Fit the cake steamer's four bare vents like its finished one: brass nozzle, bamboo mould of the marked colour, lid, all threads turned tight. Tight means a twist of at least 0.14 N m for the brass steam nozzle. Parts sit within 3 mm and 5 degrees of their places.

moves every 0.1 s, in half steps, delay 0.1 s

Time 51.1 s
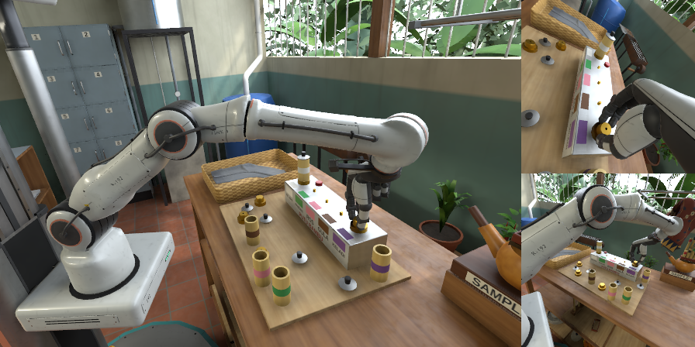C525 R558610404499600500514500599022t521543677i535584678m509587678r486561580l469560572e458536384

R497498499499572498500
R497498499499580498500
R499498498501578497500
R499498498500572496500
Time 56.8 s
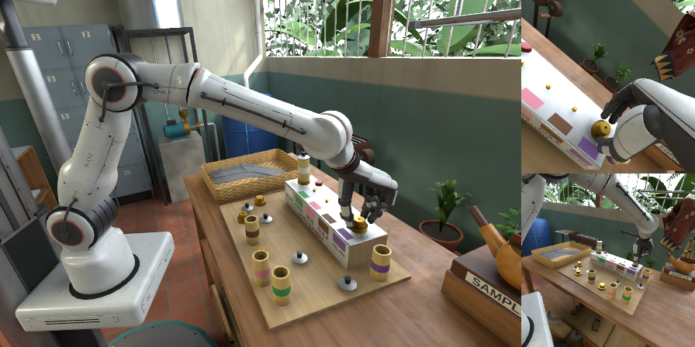C525 R558610403500600498587501549039t521536677i534597678m509597678r486557594l470556584e434513390

R499498498503432501500
R499498498501424502500
R499498498501420502500
R499498498504426502500
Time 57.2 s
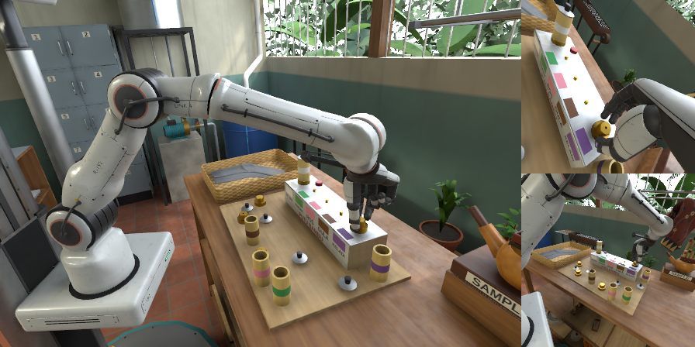C525 R558610404502600498545501590039t521536677i534597678m509597678r486557594l470556584e449526385

R499500498502434503500
R496500498502452503500
R496500500502468503500
R497498499501484502500
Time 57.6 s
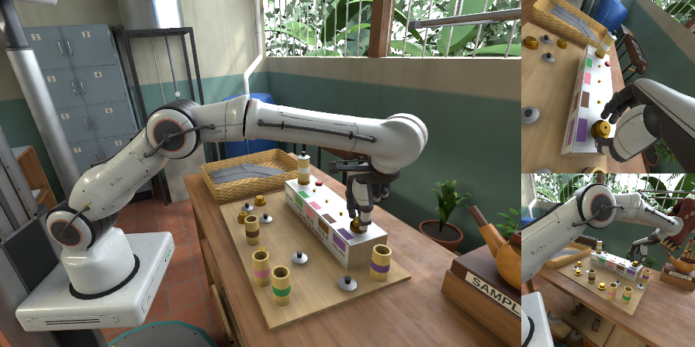C525 R559610404502600500505500600039t521536677i534597678m509597678r486557594l470556584e459537383

hold
hold
hold
R497498499t500504500i500495500m500497500
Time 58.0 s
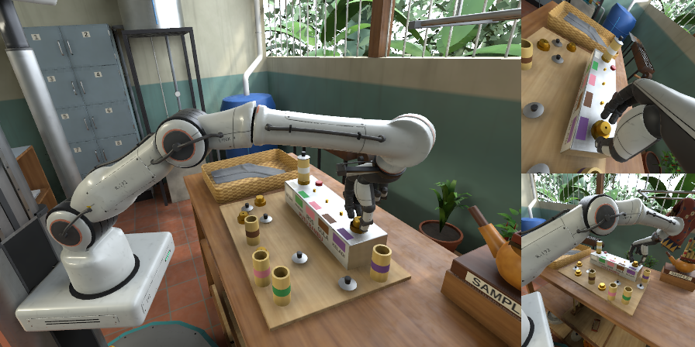C525 R558610404501600500498500600039t521536677i534597678m509597678r486557594l470556584e461541383

Rt500506500i500494500m500496500
Ri500494500m500496500
R497498499500502500500t500505500i500493500m500496501
Rt500505500i500494500m500496501
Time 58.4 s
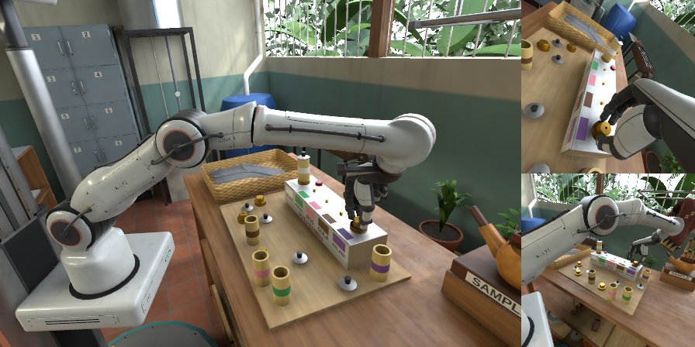C525 R558610404501600500498500600030t521541677i534591678m509593678r486557594l470556584e461541383

Rt500499500i500493500m500495500
R497498499i500499499m500494499
R497498499500502500500t500503499i499496499m500498499
Rt501510498i499495498m500498499r500500499l500500499
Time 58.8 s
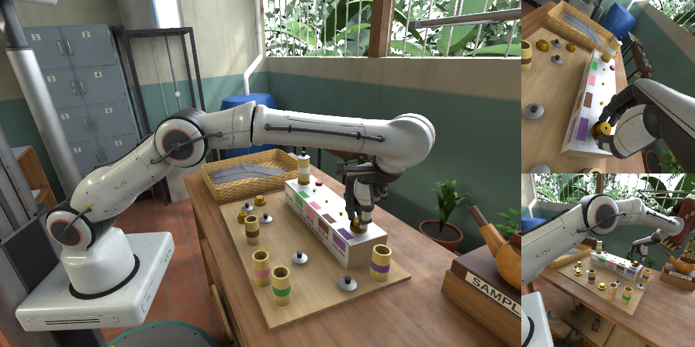C525 R558610404501600500499500600025t521541677i534587679m509589678r486557594l470556584e461540383

R496498498500504500500t502516497i499492498m500496498r500500496l500500496
R497496499500514500500t502514497m500495498l501501496
R497496499500528500500i499491498r500500496l501501496
R497498499500546500500t502514496i498490497m500494497r500500496l501501497
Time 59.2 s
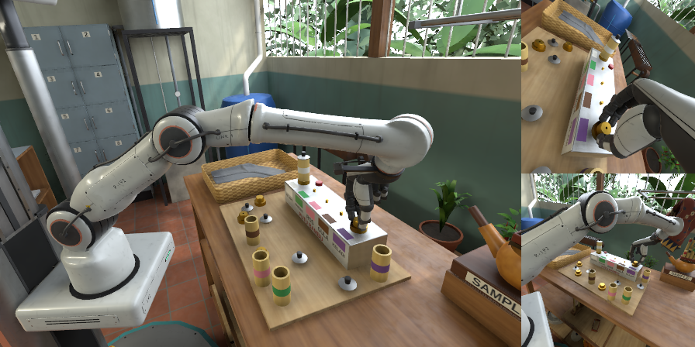C525 R558610404500600500504500600023t521544677i534587679m509589678r486557590l470556581e459538383

R499498498500564500500t503516496m500493497r500500496l501501497
R499496498500576500500t503517495r500501496l500501497
R499496498499582498500i498490497r500501496l500501497
R497496499499578498500r499501496l500501497
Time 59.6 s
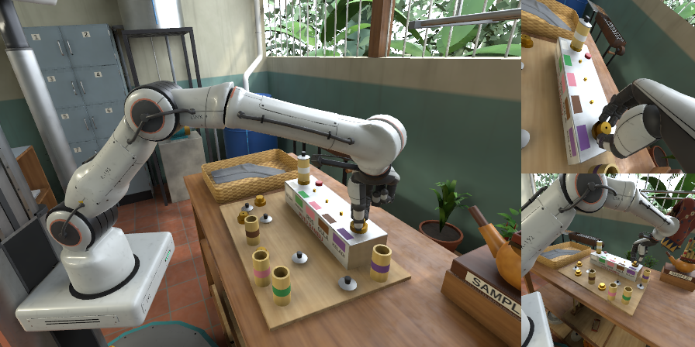C525 R558610404498600500547500588022t521544677i535587679m509588678r486557586l470558577e448524385

R497496499498570497500
R500496500498566497500r499501497l500501497
R499496498499558498500
R497496499497552499500
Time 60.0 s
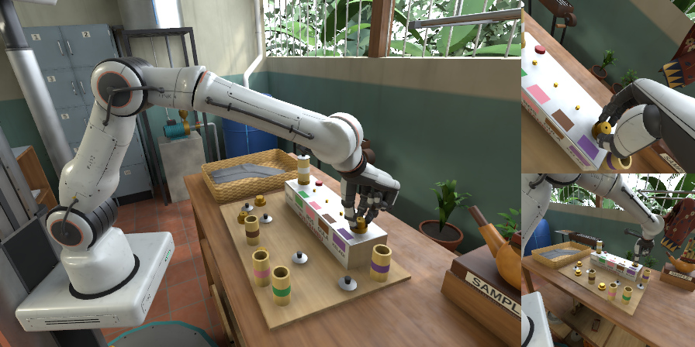C525 R558610404499600501586501550022t521544677i535587679m509588678r486558582l469559574e435514389

R497496499497546499500r500502499l500500499
R497496499497542499500
R498496501497540499500
R500496500497540499500
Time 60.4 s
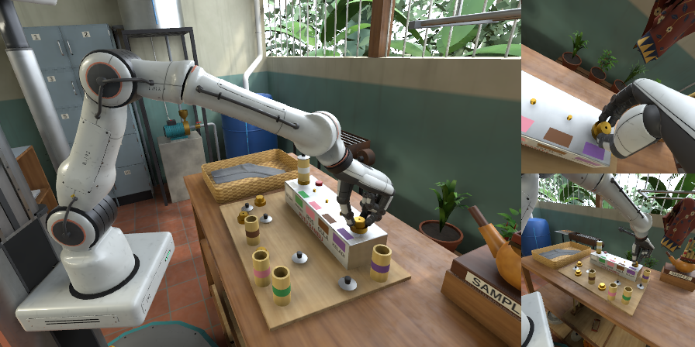C525 R558610404499600502599501516022t521544677i535587679m509588678r486560580l469559572e429511392

R499496498500542500500
R499496498500544500500
R498496501498544501500
R498496501498548501500
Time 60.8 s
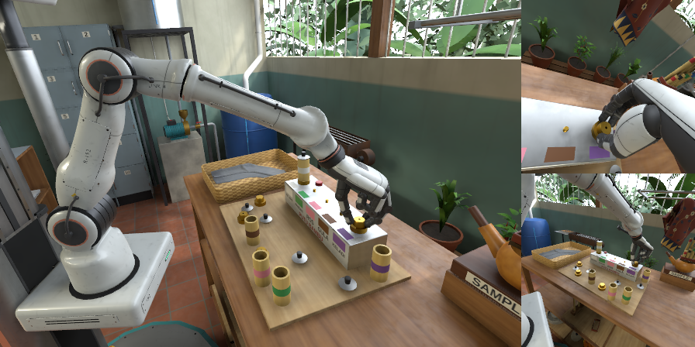C525 R558610404500600502599500484022t521544677i535587679m509588678r486560580l469559572e428510396

R499496498498558501500
R499496498498564501500
R499496498498574501500
R499496498498584501500
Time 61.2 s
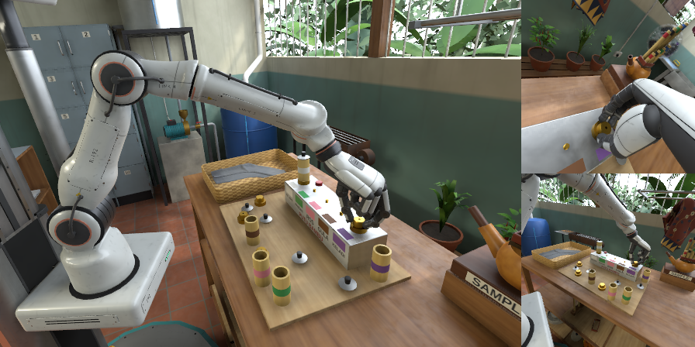C525 R558610404501600502584500445022t521544677i535586679m509588678r486560580l469559572e431512400

R499496498498588501500t504517496i497489497m499494498r500501499
R499496498499586503500
R497496499499582503500
R497496499499572503500
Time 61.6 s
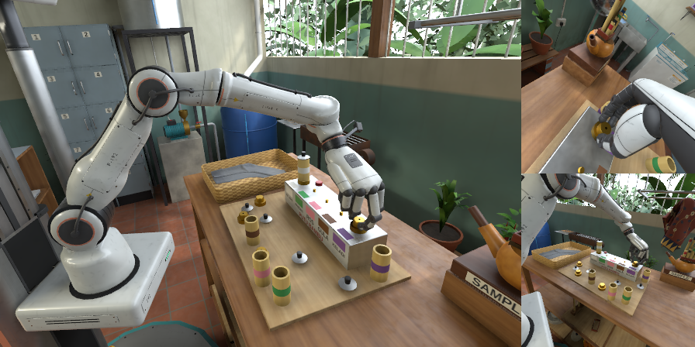C525 R559610404502600501534500406022t521543677i534586679m509587678r486561579l469559572e443522407

R497498499502558503500
R497498499502542503500
R497498499501524502500
hold
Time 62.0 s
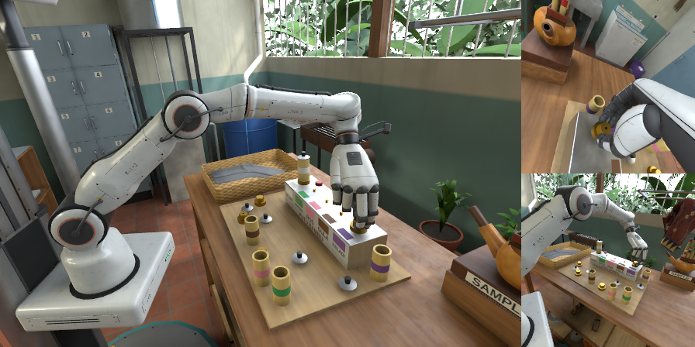C525 R559610404501600499490500400022t521543677i534586679m508587678r486561579l469559572e456536411

hold
hold
hold
hold
R496496500
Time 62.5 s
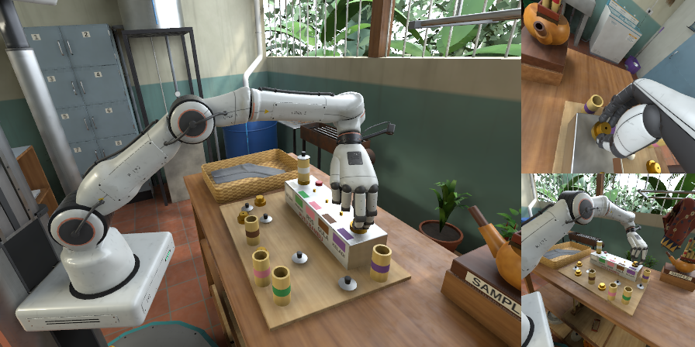C525 R559610404501600499487500401022t521543677i534586679m508588678r486561579l469559572e457538411

hold
hold
Rt502511497i499493498m500497499
R496496498501502502500t500503500i500498500m500499500
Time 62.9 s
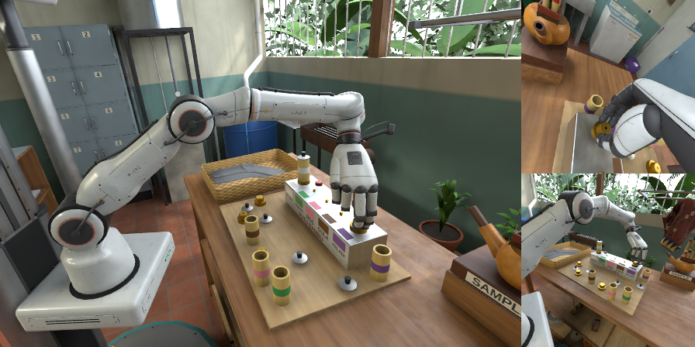C525 R558610404501600499487500401022t522543677i534586679m508588678r486561579l469559572e457538411

Rt500499500i500501500m500501500
R496498498502500499500t500499500i499501500m500501500
R497498499502488499500t500498499i499502499m500502499
R497496499500472500500t500498500i500502500m500503500
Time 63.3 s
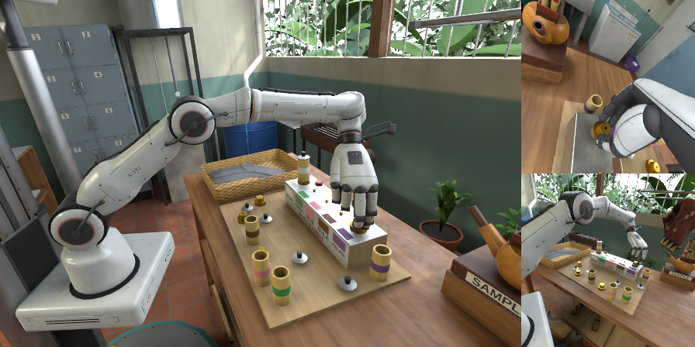C525 R558610404501600500486500401026t522541678i534588680m508589678r486561579l469559572e457538411

R497496499500452500500t500494499i500509499m500507500r500499502l500499502
R497498499500436500500i500511499m500508500r500495505l501497507
R496498498499428498500i500507499m500505500r500497508l501498505
R496498498501422497500t500499500i500501500r500499505l502497505
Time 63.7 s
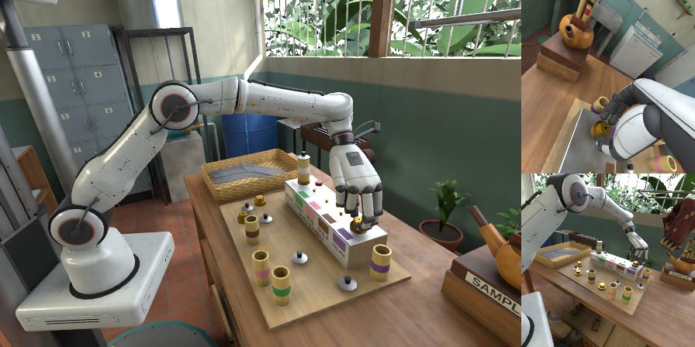C525 R558610404500600500520500402038t522537677i534596679m509595678r486559582l469558574e448527409

R497496499502414499500i500498500r500500503l501499506
R497496499502412499500t500501500r500500503
R496496498502418496500l500501504
R496498498502430496500r500500503l500500502
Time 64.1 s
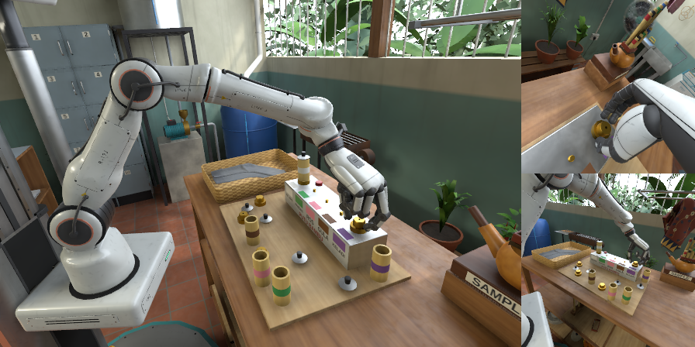C525 R558610404499600500580501439040t522536677i534597678m509597678r486557589l470555582e432512401

R496498498501438497500r500500503l501500502
R498496497502446499500r500500503
R500496496503452498500r500500503
R500496496503458498500
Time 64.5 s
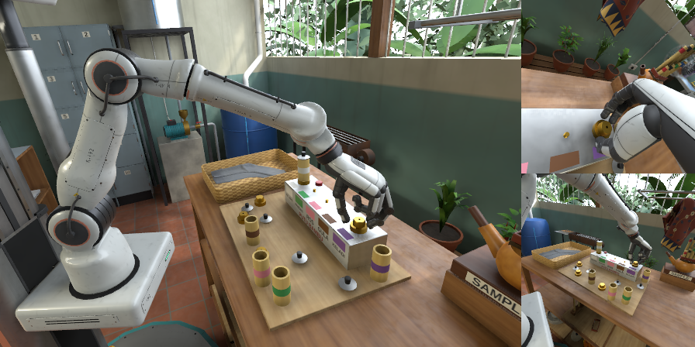C525 R558610404499600500597501477040t522536676i534597678m509597678r486557592l470555585e428510397

R498498497502460499500
R498498497502460499500
R498498497502458499500
R499498498502458499500
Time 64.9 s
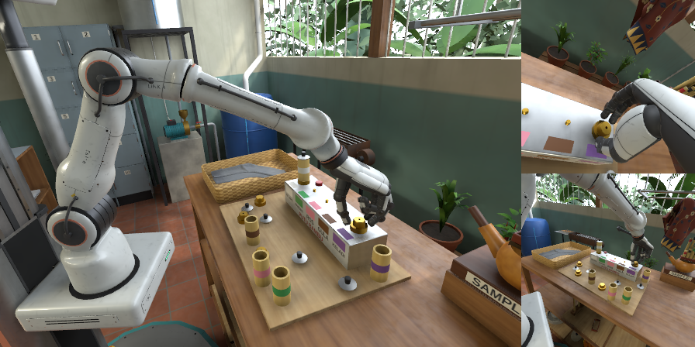C525 R558610404499600500600501508040t522536676i534597678m509597678r486557594l470555585e428510394

R499498498502456499500
R499498498503454501500
R499498498503450501500
R501498497503442501500
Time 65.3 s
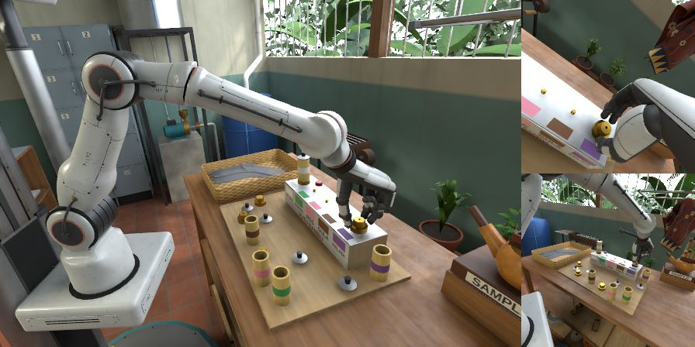C525 R558610404499600499592501540040t522536676i534597678m509597678r486557594l470555585e432512391

R499500498503432501500
R499500498503428501500
R499500498503422501500
R498500497503420501500
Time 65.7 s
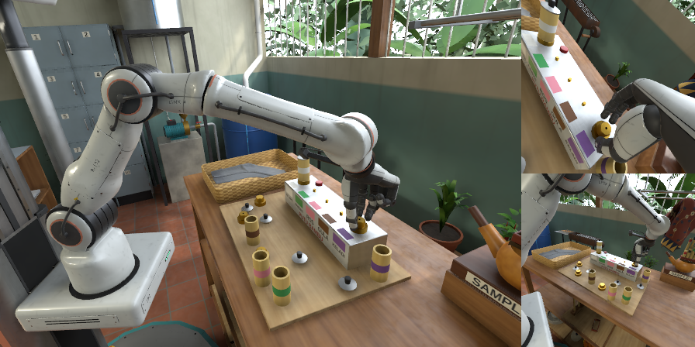C525 R558610404500600499562501578040t522536676i534597678m509597678r486557594l470555585e442519386

R498500497502426503500
R499500498502436503500
R497500499502454503500
R496500500500468504500
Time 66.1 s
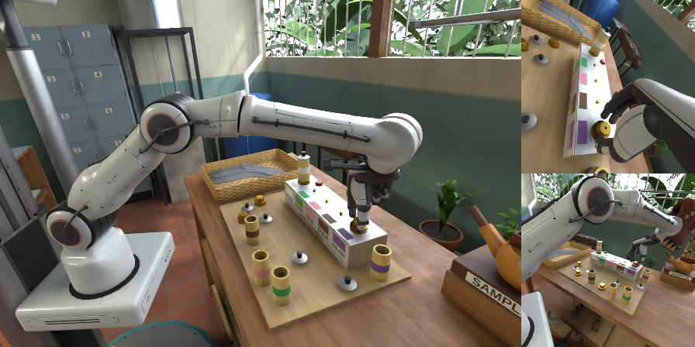C525 R558610404501600500512500599040t522536676i534597678m509597678r486557594l470555585e457535384

R497500499499486503500
R497500499501496502500
hold
hold
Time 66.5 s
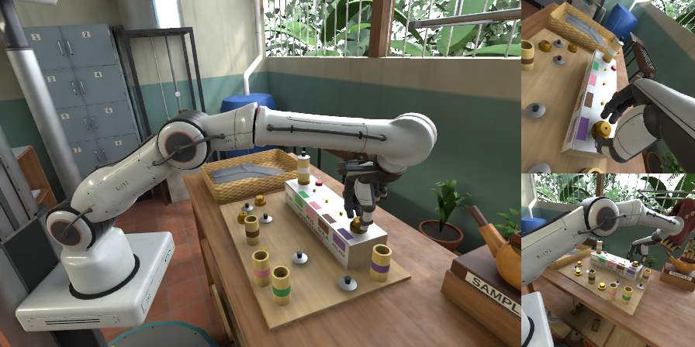C525 R558610404500600500497500600040t522536676i534597678m509597678r486557594l470555585e462542383

hold
R500500500i500498500m500499500
R502500499t500504500i500494500m500495500
R500500500500502500500
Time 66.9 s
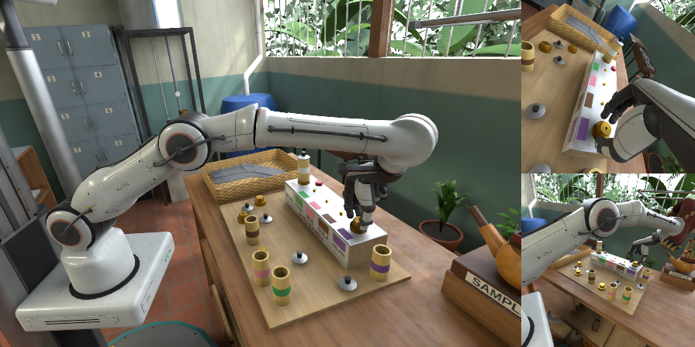C525 R558610404499600500497500600039t522536676i534596678m509597678r486557594l470555585e462542383

Rt500504500i500494500m500495500
R497496499t500504500i500494500m500495500
Ri500494500m501500500
R499498498500502500500t499504500i500494499
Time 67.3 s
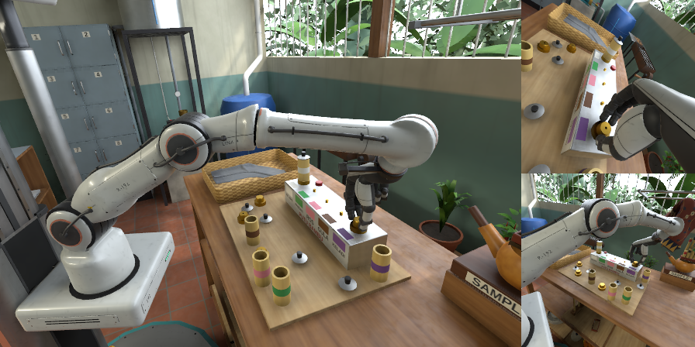C525 R558610404499600500498500600029t522541676i534589678m508592679r486557594l470555585e462543383

Rt500502500i499497499m500497499
Rt500507498i499495498m500494498r500500497l500501497
R497498499499504498500r500500496l501500496
R497498499500514500500t500505498m500498499r500500496l501500496
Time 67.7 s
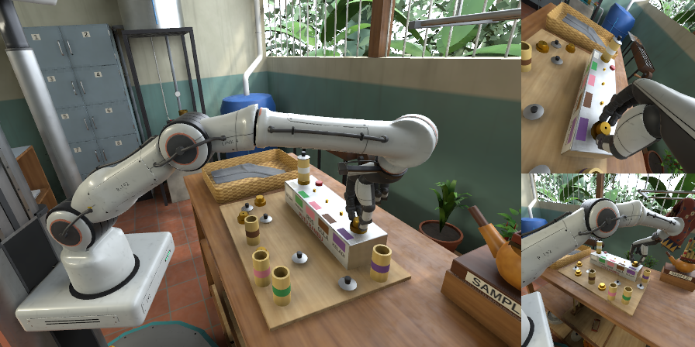C525 R559611404499600500499500600024t522543676i534587678m509589677r486557592l470556583e462541383

R497498499500526500500t500506498m500498499r500500496l501501496
R499498498499544498500t502508498i498495498r500500496l501501496
R499496498499560498500t502509498i498494498m500497499r499500496
R497496499499570498500t502511498i498493498m499496499r499501496l500500497
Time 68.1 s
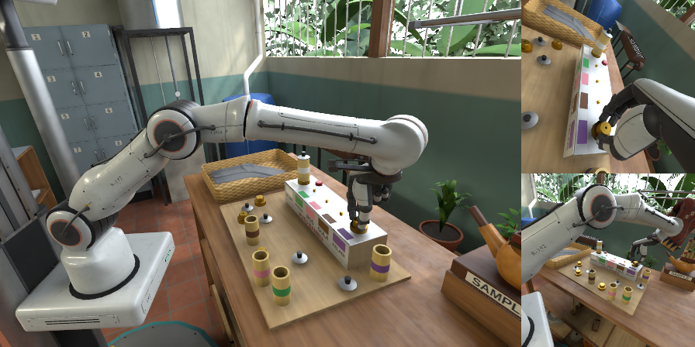C525 R559611404499600500519501598024t521543676i534587678m509588677r486557587l470557579e456534384

R497496499500578496500t502513497i499491498m499495499r499501496l500500497
R497496499500576496500r500501496l500501497
R497496499498572497500t502514496i498490497r500501497l500501497
R498496501498568497500m500495498r500502498
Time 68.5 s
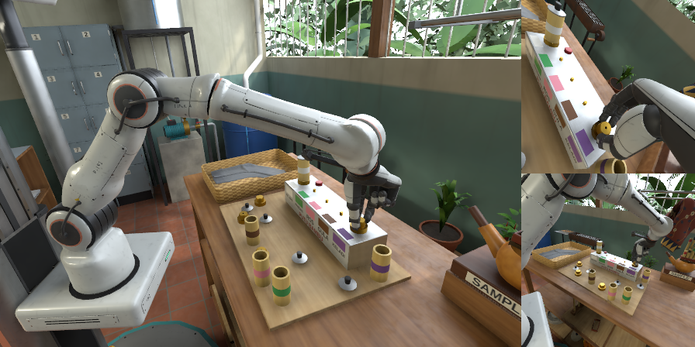C525 R558611404498600501568501573023t521543676i534587678m508587677r486557582l470557575e441519386

R498496501498560497500l500501498
R498496501497552499500r499502499l500501499
R498496501497548499500
R498496501499544498500r499502499
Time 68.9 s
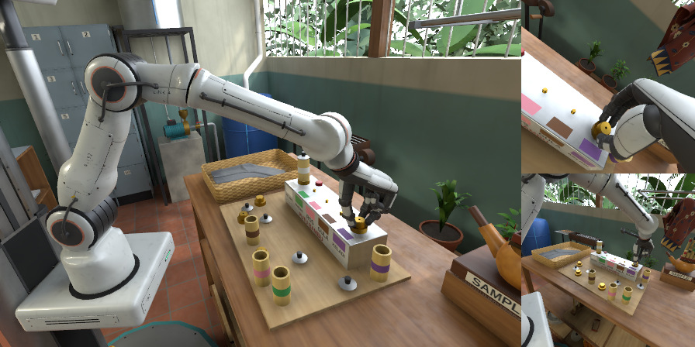C525 R558611404499600501595501530022t521543676i534587678m508587677r486560580l469559572e431511392

R498496501499542498500
R498496501497542499500
R498496501497540499500
R498496501498542501500
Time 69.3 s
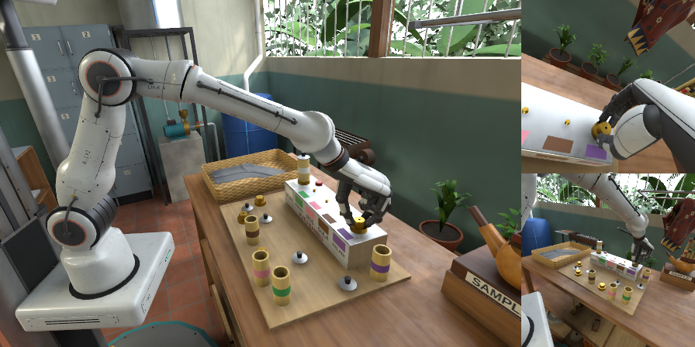C525 R558611404500600501600500502022t521543676i534587678m508587677r485561580l469559572e428510394

R500496500498544501500
R500496500498548501500
R498496501497556502500
R498496501496562500500
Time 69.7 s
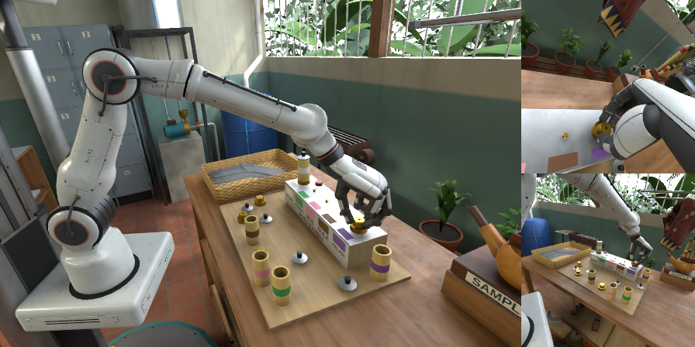C525 R558611404500600502595501469022t521543676i534587678m508587677r485561580l469559572e429510397

R500496500497572499500
R500496500498582501500
R500496500499586503500
R500496500499584503500
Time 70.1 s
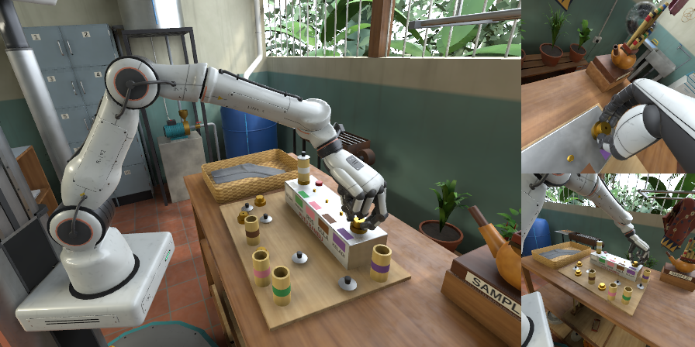C525 R558611404501600501565501424022t521543676i534587678m508587677r485561580l469559572e436515403

R498496501498580504500
R500496500498574504500
R498496501499564503500
R498496501501546502500
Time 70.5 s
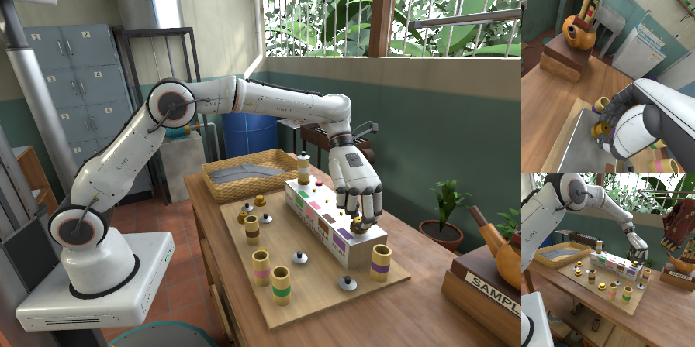C525 R558611404501600500509500400022t521543676i534587678m508587677r485561580l469559572e451530410

R498496501501528502500
hold
hold
hold
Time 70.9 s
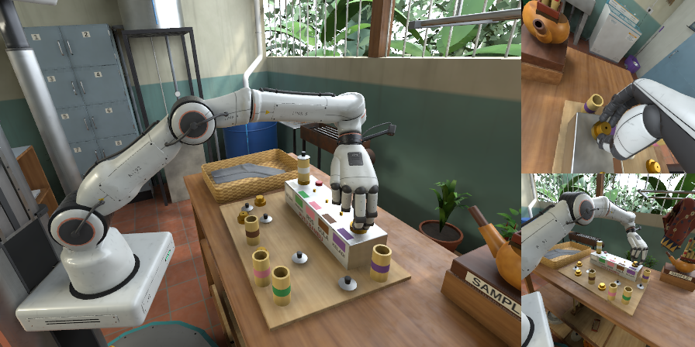C525 R559611404500600500486500401022t521543676i534587678m508587677r485561580l469559572e458538411

Rt502507498i499495498m500498499
R498496501500502500500t499500500i500499500m500499500
Rt500499500i500501500m500501500
R497496499502500499500t500498500i500502500m500501500
R497496499502488499500t500498500i500502500m500502500
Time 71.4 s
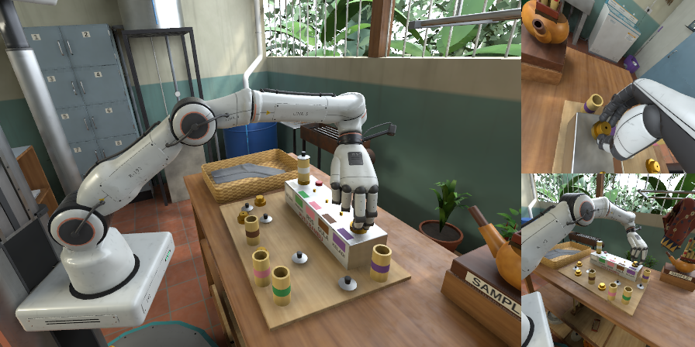C525 R559611404500600500485500401025t520542676i534588679m508589678r485561580l469559572e458539412

R499498498500472500500t500497500i500502500m500503500
R499498498500452500500t500495501i500508500m500507500r500497504l501498504
R497498499500436500500i500507500r501496505
R495494498500426500500t501497500r500498508l501498508
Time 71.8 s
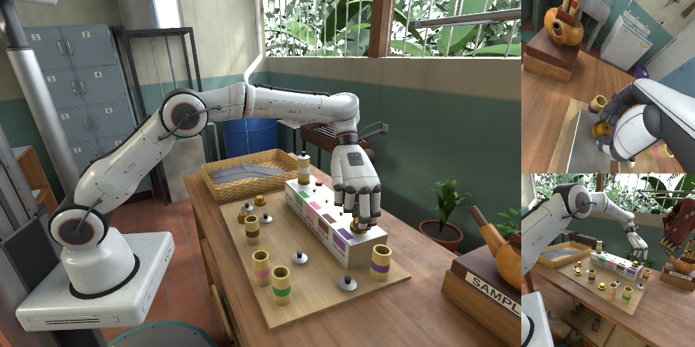C525 R559611404500600500506500400032t520539676i534592679m508593678r485560580l469559573e452531410

R496496498502420499500t501499500r500499505l501499506
R496496498501414497500m501500500
R496496498501412497500r500500503l500500502
R497496499501418497500r500500503l500500503
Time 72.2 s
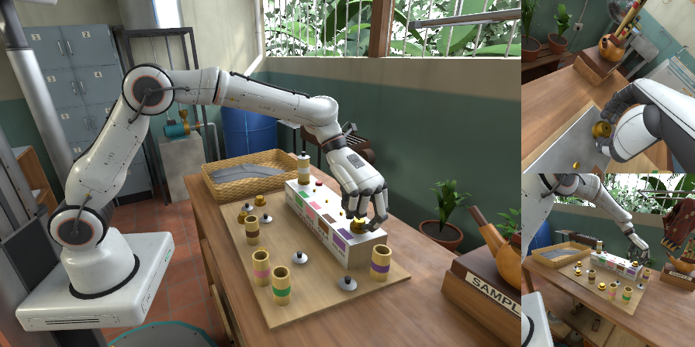C525 R559611404499600500562501421039t521536677i534597679m509597678r486557588l469556581e438517405

R498498497502428499500r500500503
R496498498503436498500r500500503
R498496497503444498500r500500503l501499501
R497496495502450496500
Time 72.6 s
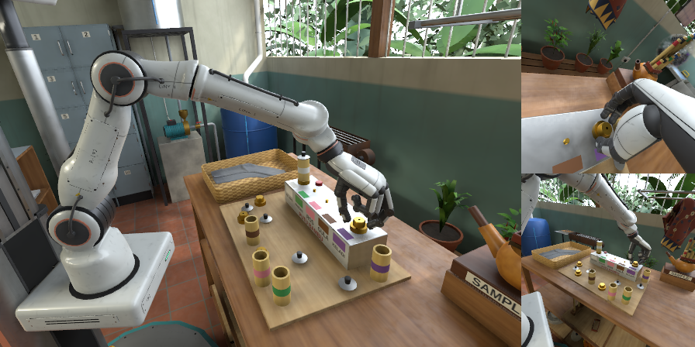C525 R558611404498600500594502466039t521536677i534597679m509597678r486557592l469556584e430511398

R498498497501456497500
R498498497502460499500
R498498497503460501500
R499498494502458499500
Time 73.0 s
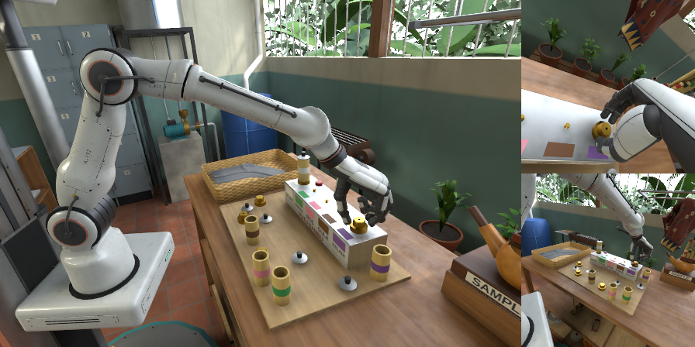C525 R558611404499600499600501501039t521536677i534597679m509597678r486557594l470555584e428510395

R498498497502458499500
R499498498503456501500
R499500498503452501500
R499498498502448499500
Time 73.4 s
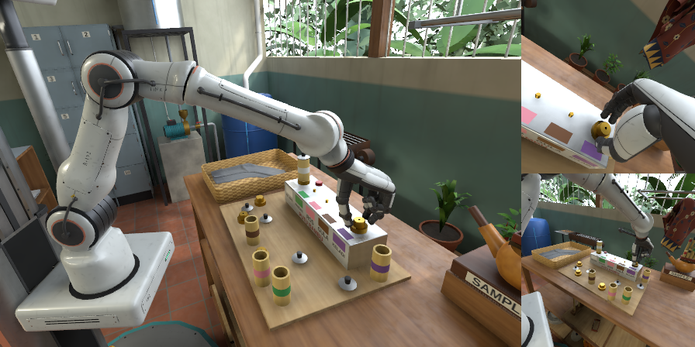C525 R558611404499600499595501532039t521536677i534597679m509597678r486557594l470555584e431512391

R499498498503442501500
R499498498503434501500
R498500497503426501500
R497500499503422501500
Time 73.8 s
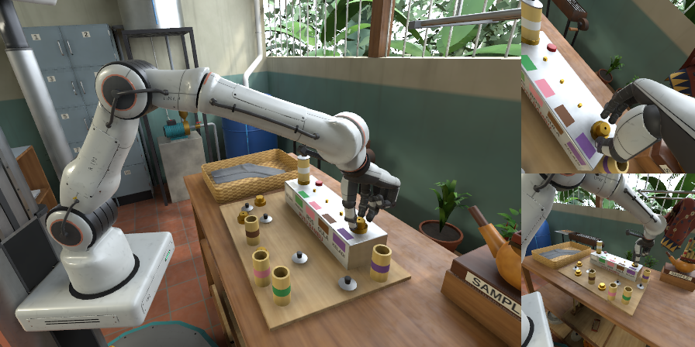C525 R559610404500600499571501570039t521536677i534597679m509597678r486557594l470555584e439517387

R499500498502420503500
R499500498502426503500
R496500498502440503500
R496500498502454503500
